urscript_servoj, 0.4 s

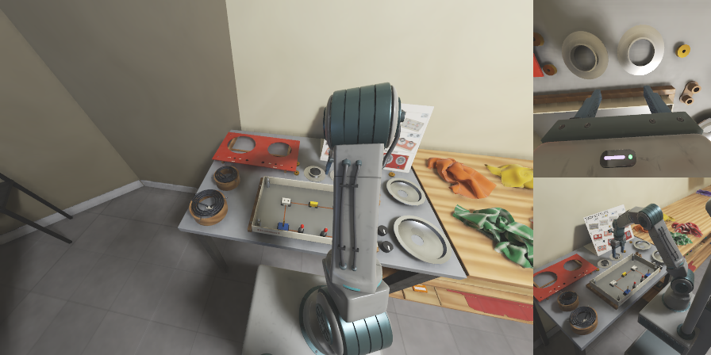R joints -22 32 -36 101 22 55 -23, 561 -45 83, -1 0 -100, 0 -100 0, 77. Torso joints 424. Base. Camera 1 164 633, 65 11 -75, 17 -99 0
servoj([-0.3769, 0.5531, -0.6269, 1.7643, 0.3841, 0.9621, -0.4064])
rq_move(77)
set_torso([0.424])
set_base([0.000, 0.000, 0.0000])

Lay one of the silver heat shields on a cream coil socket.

servoj([-0.2290, 0.7457, -0.5905, 1.5428, 0.4616, 1.0071, -0.4920])
